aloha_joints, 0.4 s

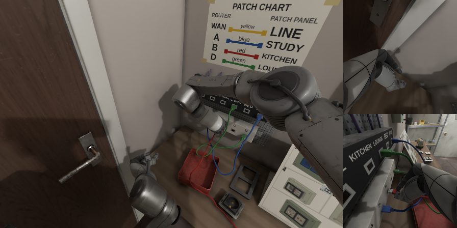R joints 104 5 -115 45 -83 101 6, 686 -11 967, 50 -27 -82, -51 -86 -2, 2, tips 16 35 135, 17 59 137, 7 48 68, -11 47 60. L joints -7 6 -34 132 -51 -89 144, 489 237 919, 92 -11 -37, 3 -94 34, 12, tips 15 -30 135, 16 -70 136, 7 -47 80, -11 -44 71. Torso joints 716. Base. Head 19 37. Camera 137 30 1429, 76 26 -60, 32 -95 0
[-0.121, 0.101, -0.585, 2.301, -0.891, -1.549, 2.508, 0.12, 0.015, -0.030, 0.135, 0.016, -0.070, 0.136, 0.007, -0.047, 0.080, -0.011, -0.044, 0.071, 1.818, 0.080, -2.009, 0.789, -1.452, 1.771, 0.098, 0.02, 0.016, 0.035, 0.135, 0.017, 0.059, 0.137, 0.007, 0.048, 0.068, -0.011, 0.047, 0.060, 0.716, 0.000, 0.000, 0.000, 0.331, 0.642]

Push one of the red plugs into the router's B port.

[-0.121, 0.101, -0.585, 2.300, -0.891, -1.549, 2.508, 0.12, 0.015, -0.030, 0.134, 0.016, -0.071, 0.136, 0.007, -0.047, 0.080, -0.011, -0.044, 0.071, 1.811, 0.080, -2.012, 0.763, -1.457, 1.764, 0.078, 0.00, 0.019, 0.056, 0.128, 0.021, 0.038, 0.129, 0.007, 0.049, 0.067, -0.011, 0.047, 0.060, 0.716, 0.000, 0.000, 0.000, 0.330, 0.642]
